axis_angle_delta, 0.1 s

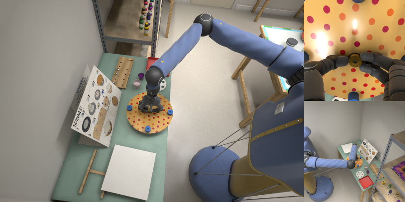R 757 6 62, 0 0 -100, 97 26 0, 24, tips 0 -24 158, 15 23 160, -15 23 159. Base. Camera 599 550 1114, 14 -50 -85, -93 -37 6

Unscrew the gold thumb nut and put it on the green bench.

position: 0.1 0.1 0.1; rotation: 0.01 0.01 -1.00 9.3; gripper: 2.0; thumb: 0.0 0.4 -0.3; index: 0.0 -0.3 -0.2; middle: 0.0 -0.3 -0.2
base: 0.0 0.0 0.0
